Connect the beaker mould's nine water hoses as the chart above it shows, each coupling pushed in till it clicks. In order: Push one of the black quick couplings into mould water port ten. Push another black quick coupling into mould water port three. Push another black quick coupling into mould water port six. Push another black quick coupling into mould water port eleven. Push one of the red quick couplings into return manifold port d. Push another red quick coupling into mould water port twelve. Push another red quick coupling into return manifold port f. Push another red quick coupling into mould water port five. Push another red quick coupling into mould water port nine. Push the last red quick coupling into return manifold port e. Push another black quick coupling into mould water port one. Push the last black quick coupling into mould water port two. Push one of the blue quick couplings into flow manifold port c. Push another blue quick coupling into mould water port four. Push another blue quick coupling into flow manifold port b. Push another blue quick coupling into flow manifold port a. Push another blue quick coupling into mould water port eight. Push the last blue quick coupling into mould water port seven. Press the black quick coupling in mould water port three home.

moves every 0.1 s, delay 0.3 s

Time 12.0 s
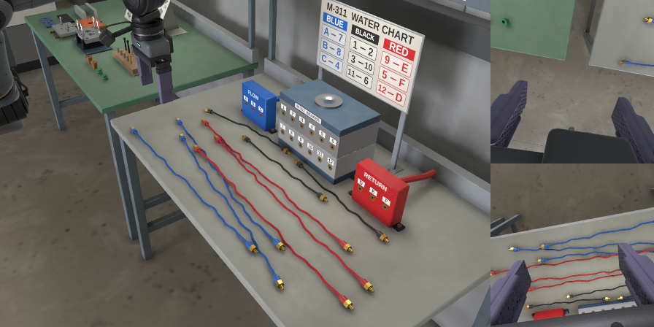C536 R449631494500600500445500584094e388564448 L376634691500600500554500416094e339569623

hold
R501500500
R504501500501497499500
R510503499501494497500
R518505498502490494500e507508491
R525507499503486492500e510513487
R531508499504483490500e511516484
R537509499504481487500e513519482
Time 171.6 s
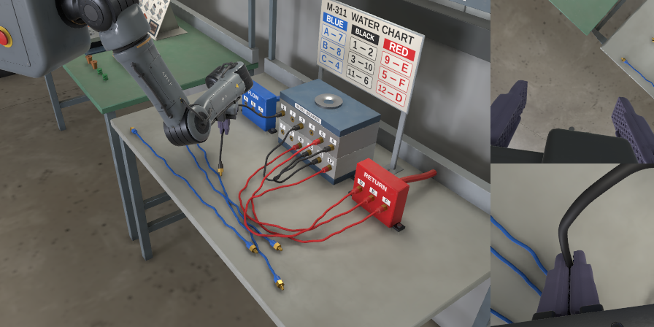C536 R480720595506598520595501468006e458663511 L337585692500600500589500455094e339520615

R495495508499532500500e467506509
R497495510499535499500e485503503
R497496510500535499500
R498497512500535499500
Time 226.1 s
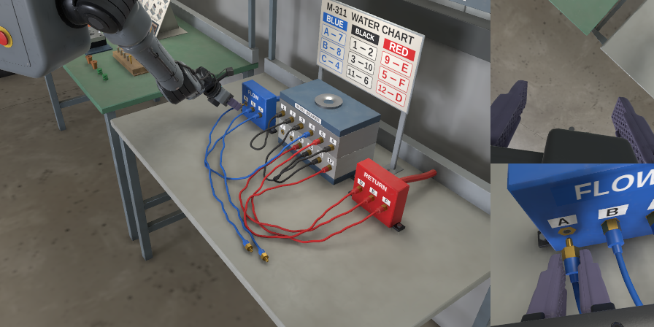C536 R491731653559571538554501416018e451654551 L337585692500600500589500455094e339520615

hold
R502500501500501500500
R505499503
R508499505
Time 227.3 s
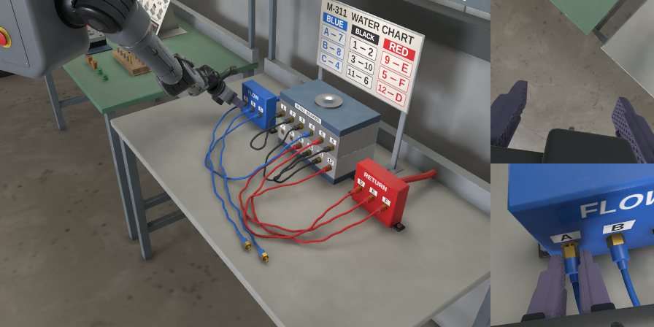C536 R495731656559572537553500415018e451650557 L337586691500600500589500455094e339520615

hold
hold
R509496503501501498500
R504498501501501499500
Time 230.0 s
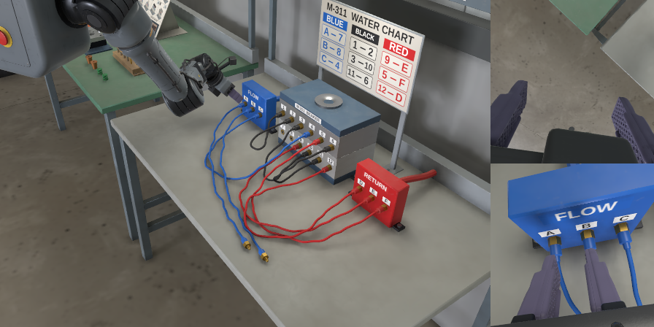C536 R493715641553578532552500415029e459659533 L337585692500600500589500455094e339520615

R521482439496512507500
R520486437497514505500
R518489435498516503500
R515493434499518502500
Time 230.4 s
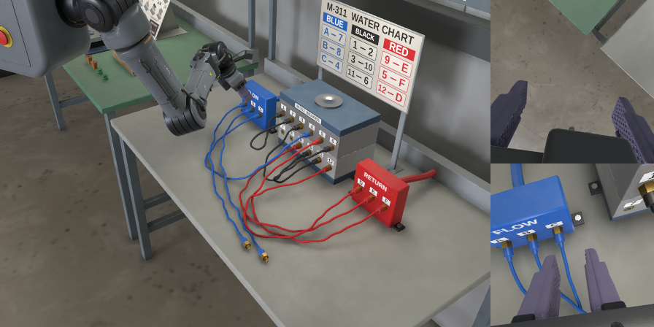C536 R503703616545587521542500409029e459663515 L337585692500600500589500455094e339520615

R512497433499520500500
R510501432499521498500
R508505431500523496500
R505509432499524495500e523471452
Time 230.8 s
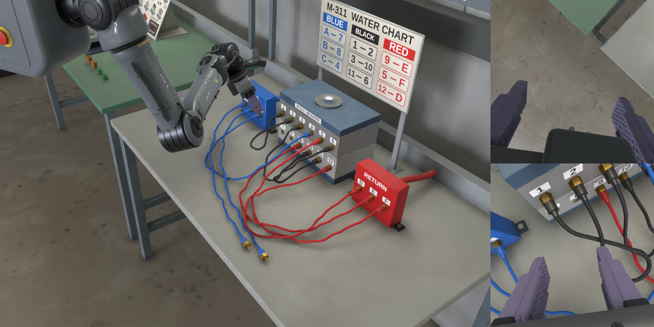C536 R510699588544589509519501402052e459661496 L337585692500600500589500455094e339520615

R503513432498525493500
R501515432497526492500
R498518432496526491500
R496520434495526491500
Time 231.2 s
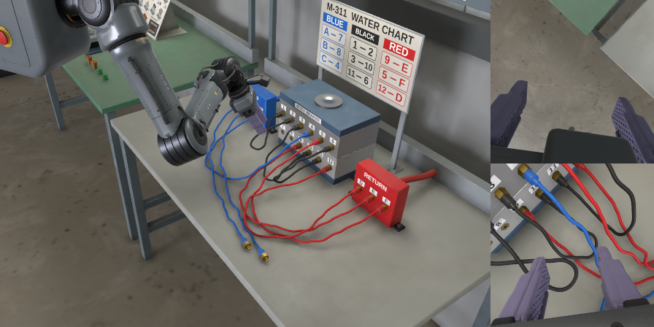C536 R512701559550586492485500401052e468650475 L337585692500600500589500455094e339520615

R495521434494526491500
R493523434493527491500
R491525435491527491500
R489526437490527491500e497505502
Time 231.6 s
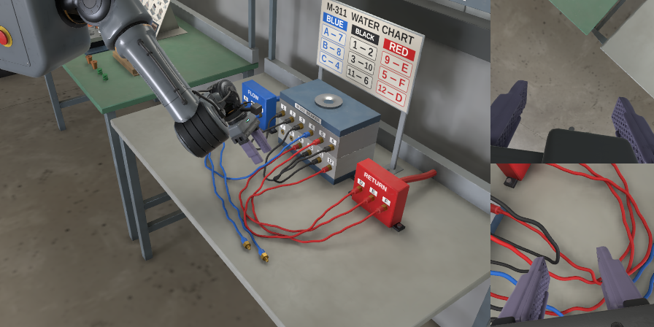C536 R511709529554577467448499415052e478636466 L337585692500600500589500455094e339520615

R487526438489527492500
R487524446489523494500
R490517463492516496500
R495509481496509498500
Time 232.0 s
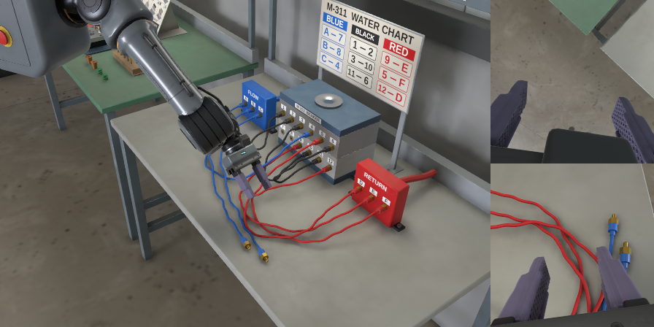C536 R507720501544564437418500442052e476637466 L337585692500600500589500455094e339520615

R499504493498504500500
hold
R499500501500500500500
hold
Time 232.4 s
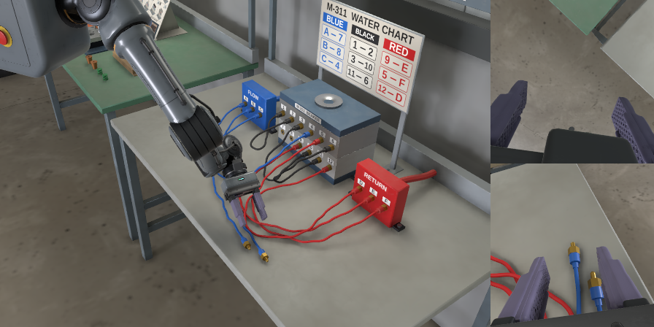C536 R504726487532555423408499461052e472641466 L337585692500600500589500455094e339520615

hold
R504506494500500500477
R507513488
R510520482500499500500
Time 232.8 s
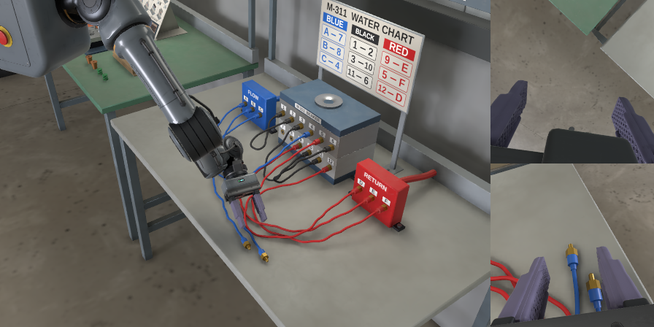C536 R503726486532554422408499461052e472641466 L337585692500600500589500455094e339520615

R512526480501498500500
R509528482
R506526488
R504520495500499499500
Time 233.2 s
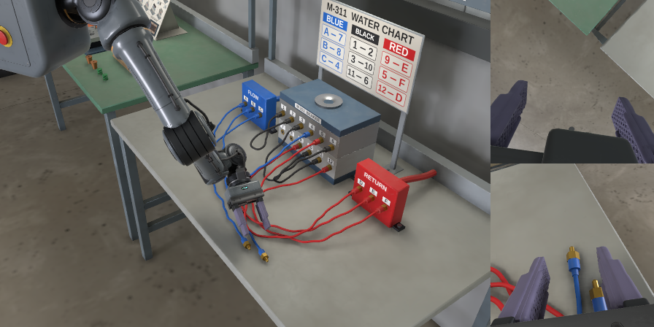C536 R507733481532554423408499461041e465646466 L337585692500600500589500455094e339520615

R502513499
hold
R500501500501500500500
R500500500501500500471
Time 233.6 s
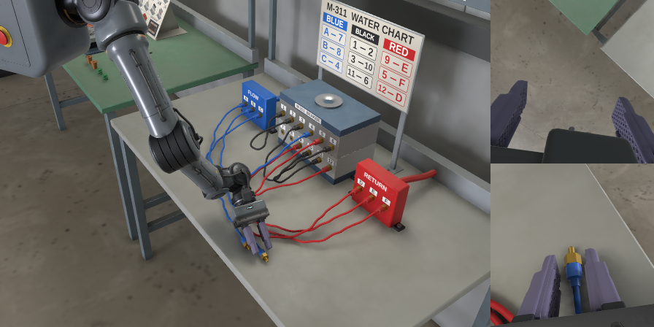C536 R510743476534554423408500460029e459651469 L337585692500600500589500455094e339520615

hold
hold
hold
hold
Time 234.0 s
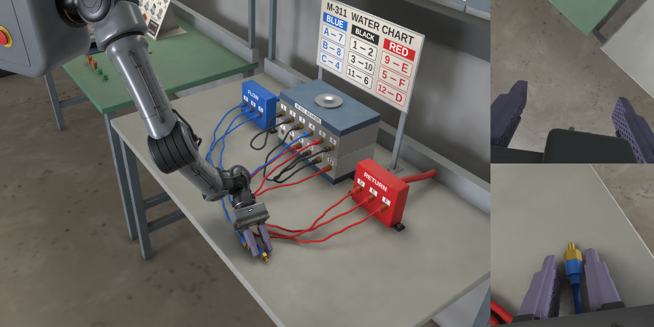C536 R510744476534555424408500460029e459651469 L337585692500600500589500455094e339520615

hold
hold
hold
hold
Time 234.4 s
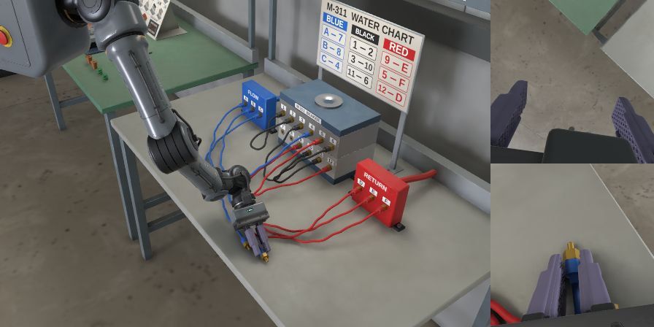C536 R510744476534555424408500460018e459651469 L337585692500600500589500455094e339520615

hold
R501489502
R502477507500499500500
R505463519503497501500
R506454531506493503500
R508453538511486507500e516472479
R508457542514479510500
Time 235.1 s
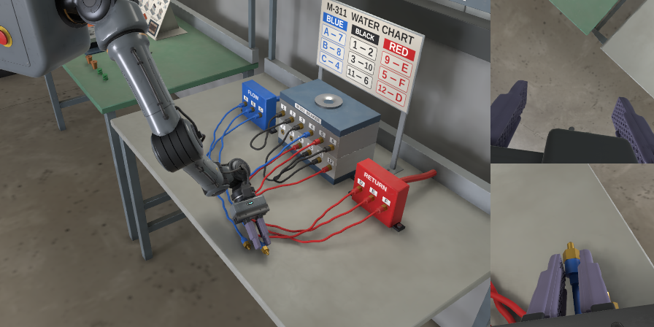C536 R510735480535557426410501457018e464645464 L337585692500600500589500455094e339520615

R508465550513473511500
R510473558511470509500
R512479564507470507500
R512484566504472505500
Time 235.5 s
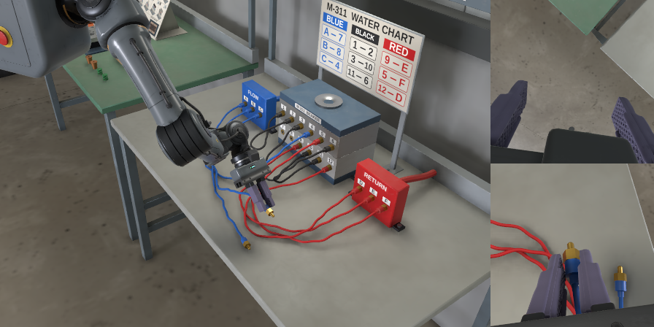C536 R514716499545574450426499432018e465637455 L337585692500600500589500455094e339520615

R513488567502473503500
R512490567502473501500
R511491567501473500500
R511492568500473498500e500520531
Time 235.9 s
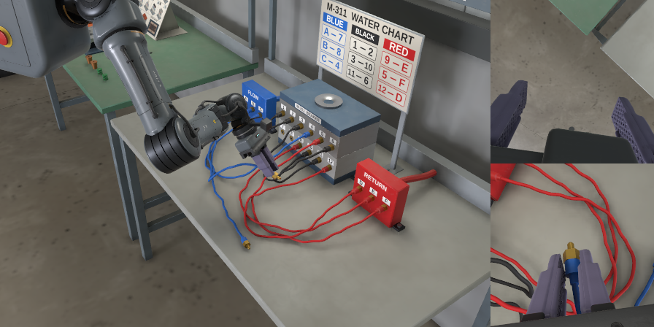C536 R519708528554581477462499408018e461645460 L337585692500600500589500455094e339520615

R511492569501471496500
R510492568501470493500
R510493561503470488500
R510495553505471485500e515494506
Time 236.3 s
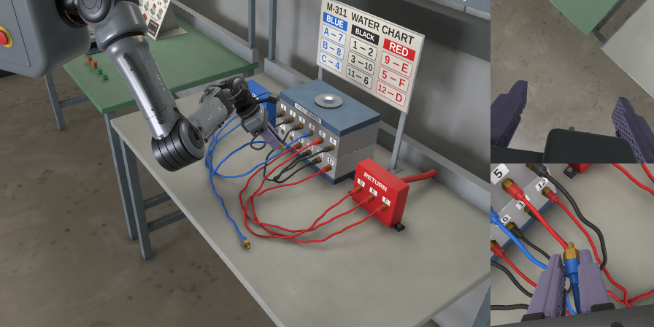C536 R524705558560580501503500400018e461653473 L337585692500600500589500455094e339520615

R507511539507474484500e510495501
R505530528509478484500e506498502
R506547515506486489500e498506511
R505556508e490515522
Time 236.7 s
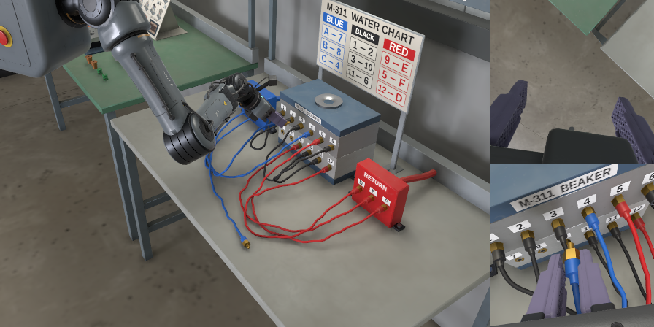C536 R528704581568565533544500410018e468651478 L337585692500600500589500455094e339520615

R501552513501499499500
R496544519
R494538519
R504510517
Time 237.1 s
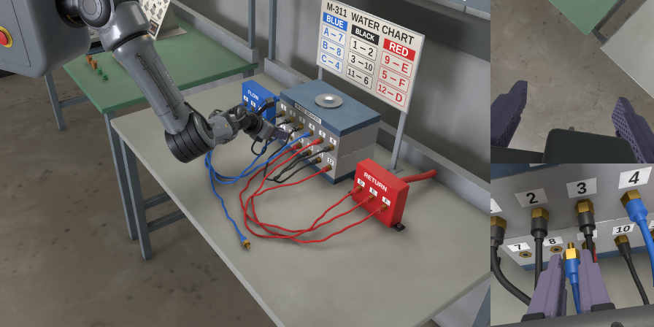C536 R531722587572552545554499416018e465656486 L337585692500600500589500455094e339520615

R505500507
R501500502
hold
hold
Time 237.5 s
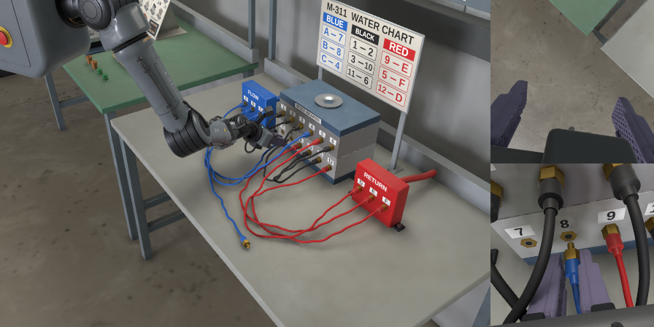C536 R531732594570555545555500416018e464659495 L337585692500600500589500455094e339520615

R502501502
R504501504500500501500
R507500506
R510498506
R510497507
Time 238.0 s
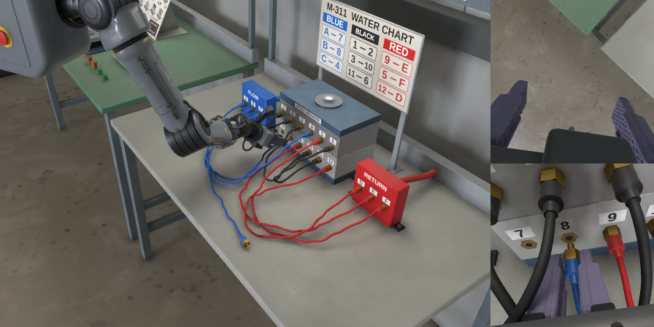C536 R531732594569556545555500416018e464659496 L337585692500600500589500455094e339520615

R511496507501500499500
R514495508502501498500
R516493509502501498500
R518492510
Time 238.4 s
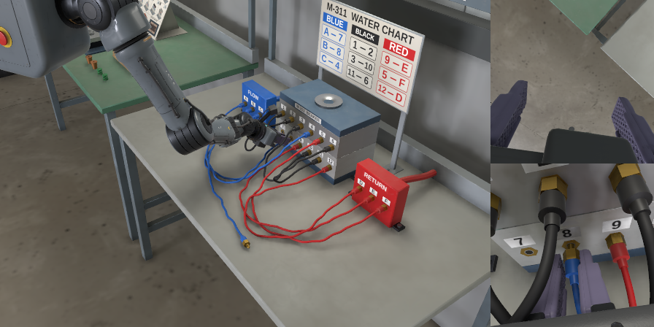C536 R533732596569556545555500416018e465659499 L337585691500600500589500455094e339520615

R520491511502501498500
R519490510
hold
hold
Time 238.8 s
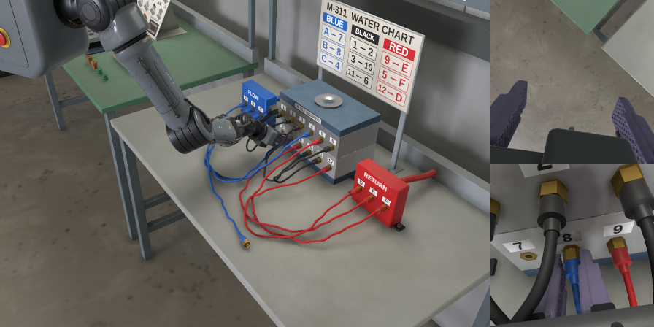C536 R535732597570555546555500417018e466659500 L336586691500600500589500455094e339520615

R510494506502501499500
R504498503501500500500
R501500501
R498501500500500501500
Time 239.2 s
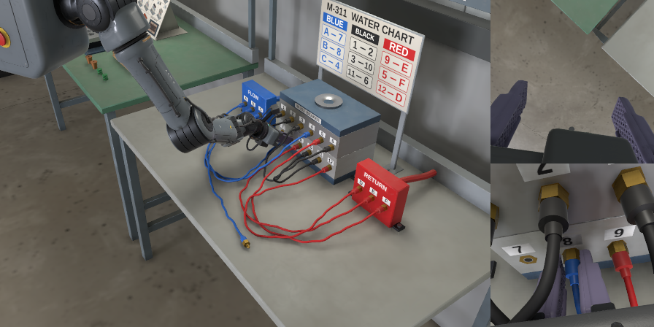C536 R535732597570555546555500416018e466659500 L336586691500600500589500455094e339520615

R498501500
hold
hold
R498501500499500501511
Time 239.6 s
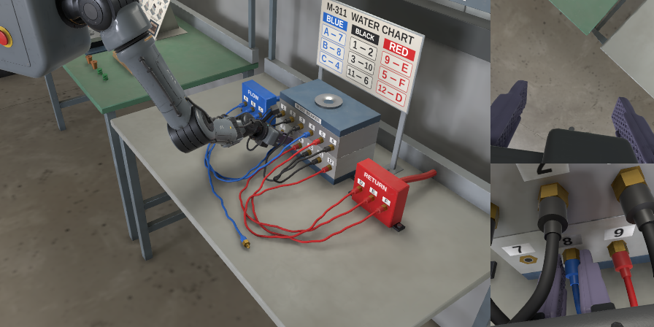C536 R535732597570555546555500416018e465659500 L337585692500600500589500455094e339520615

hold
hold
R497501499500500502500
R498501499
hold
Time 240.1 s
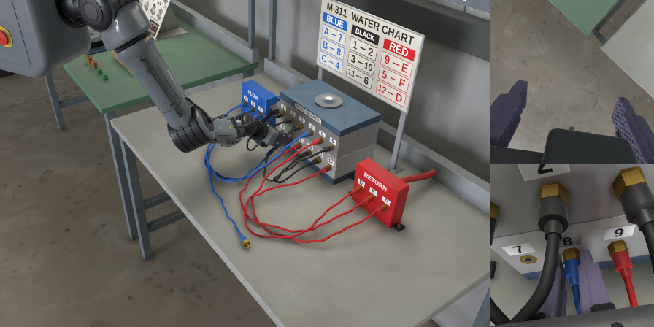C536 R535732597570555546555500416018e465659500 L337585692500600500589500455094e339520615

R497497498
R489491494
R478483486e494498475
R466475478
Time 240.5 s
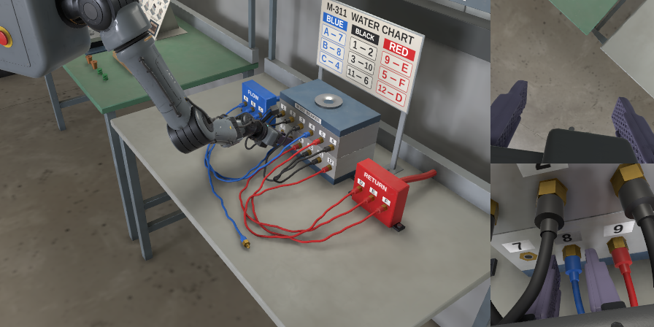C536 R534732596569556546555501417029e465659498 L337585692500600500589500455094e339520615

R460469472
R460465472500501500500
R473463476497506504500
R494462484493514512500
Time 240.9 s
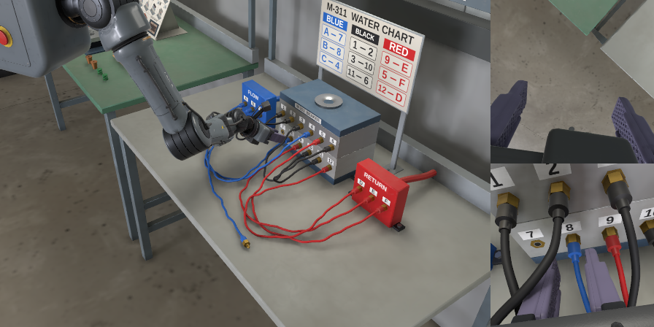C536 R523723589569556546555501417029e463656483 L337585692500600500589500455094e339520615

R511463484492522516523e501503508
R515469474493527516500
R508480460495529515500
R502486448497531511500
